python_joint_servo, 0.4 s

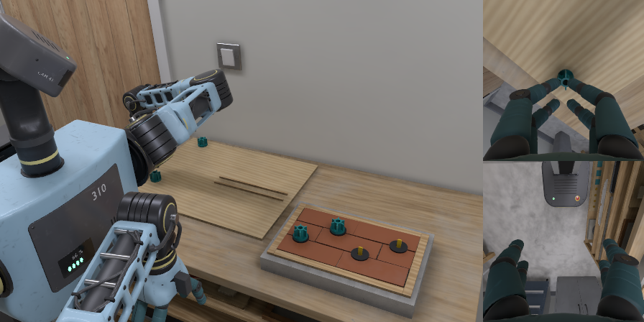R joints 91 24 -80 128 98 -98 15, 284 -20 212, 0 0 -100, 0 100 0, 112, tips 19 -66 131, 19 66 131, -19 66 131, -19 -66 131. L joints 124 87 71 91 -92 -74 -44, -235 555 74, 0 0 -100, 69 -72 0, 10, tips 18 13 132, 19 -13 131, -19 -13 131, -19 13 131. Torso joints 747. Base. Camera 676 -406 832, -44 73 -52, 88 47 -7
right.servo_j([1.594, 0.412, -1.388, 2.227, 1.707, -1.709, 0.256])
right.gripper.move(0.112)
right.move_thumb(0.019, -0.066, 0.131)
right.move_index(0.019, 0.066, 0.131)
right.move_middle(-0.019, 0.066, 0.131)
right.move_ring(-0.019, -0.066, 0.131)
left.servo_j([2.173, 1.515, 1.243, 1.580, -1.597, -1.298, -0.762])
left.gripper.move(0.010)
left.move_thumb(0.018, 0.013, 0.132)
left.move_index(0.019, -0.013, 0.131)
left.move_middle(-0.019, -0.013, 0.131)
left.move_ring(-0.019, 0.013, 0.131)
torso.move(0.747)
base.move(0.000, 0.000, 0.000)

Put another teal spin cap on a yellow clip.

left.servo_j([2.222, 1.540, 1.303, 1.552, -1.596, -1.189, -0.737])
left.move_ring(-0.019, 0.013, 0.132)
